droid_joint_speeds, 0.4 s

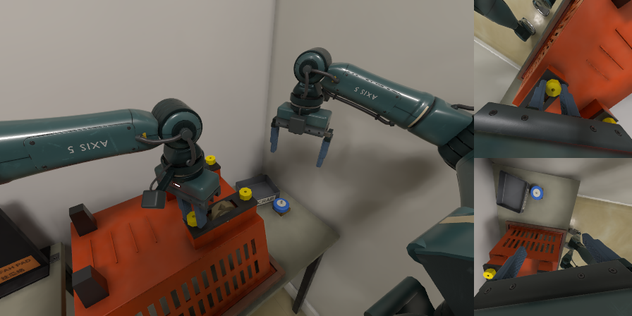R joints 87 70 -71 101 -88 106 -88, 432 -381 365, 0 0 -100, -87 -49 0, 110. L joints 101 -1 -96 85 -78 85 26, 399 -96 317, 0 -1 -100, 85 52 0, 27. Torso joints 413. Base. Camera 108 -42 659, 73 -38 -57, -46 -89 0

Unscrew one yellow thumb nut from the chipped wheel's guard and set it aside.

[0.00, 0.00, 0.00, 0.00, 0.00, 0.00, 0.00, 0.00, 0.10, -0.02, -0.10, 0.01, 0.10, -0.10, 1.96, 0.78, 0.000, 0.000, 0.000, 0.000]
